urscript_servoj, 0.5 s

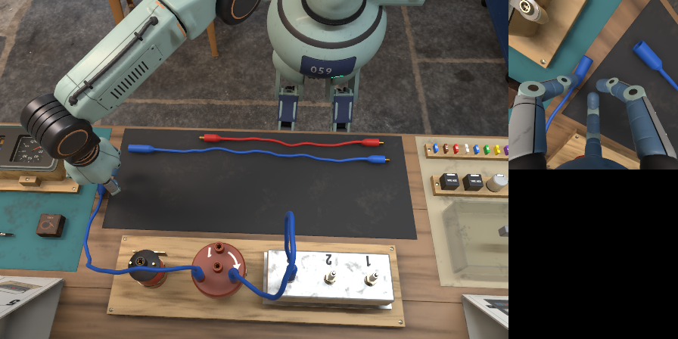R joints 43 61 37 -3 79 -140, 457 -486 40, -15 -6 -99, -14 99 -4, 24, tips 0 -32 146, 12 7 147, -12 7 146. Torso joints 255. Base. Camera 811 -162 772, -46 -3 -89, -4 100 -1
servoj([0.7420, 1.0712, 0.6470, -0.0476, 1.3815, -2.4348])
rq_move(213)
set_thumb([0.000, -0.032, 0.146])
set_index([0.012, 0.007, 0.147])
set_middle([-0.012, 0.007, 0.146])
set_torso([0.255])
set_base([0.000, 0.000, 0.0000])

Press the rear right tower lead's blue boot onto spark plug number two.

servoj([0.7438, 1.0743, 0.6428, -0.0451, 1.3842, -2.4447])
rq_move(212)
set_thumb([0.000, -0.033, 0.146])
set_index([0.013, 0.007, 0.147])
set_base([0.000, -0.014, 0.0000])
